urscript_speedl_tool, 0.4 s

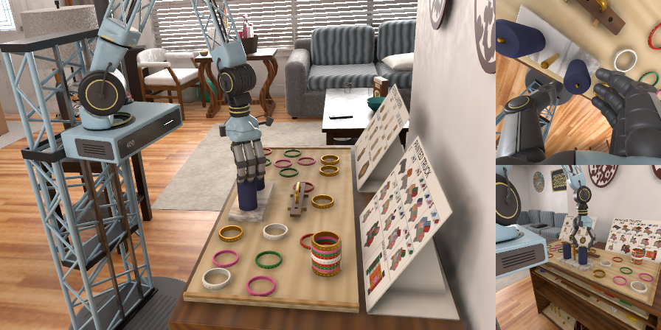R -50 561 1255, 1 100 -1, 34 -1 -94, 57, tips 0 -41 176, 30 39 178, 0 39 178, -30 39 178. Base. Camera 723, -3 40 92, 100 7 0

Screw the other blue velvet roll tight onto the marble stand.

speedl(in_tool([0.003, -0.001, -0.002, -0.01, 0.02, -2.10]), a=5)
rq_move(159)
set_thumb([0.000, 0.000, 0.000])
set_index([0.000, 0.000, 0.000])
set_middle([0.000, 0.000, 0.000])
set_ring([0.000, 0.000, 0.000])
set_base([0.000, 0.000, 0.000])
